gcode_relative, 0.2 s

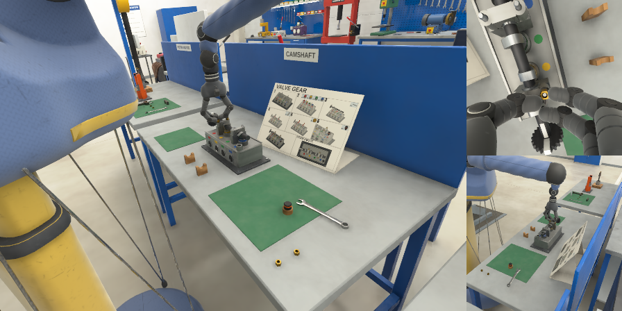R 642 -73 152, 0 -1 -100, -66 76 -1, 1, tips 0 -14 159, 15 14 161, -15 3 157. Camera -251 -681 539, 75 46 -47, 48 -87 -10

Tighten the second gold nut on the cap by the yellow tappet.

G91 G1 X0.4 Y-2.2 Z-0.1 A0.4 B-0.3 C-21.1 S0.5
M100 (index) 0.0 -1.8 -1.1
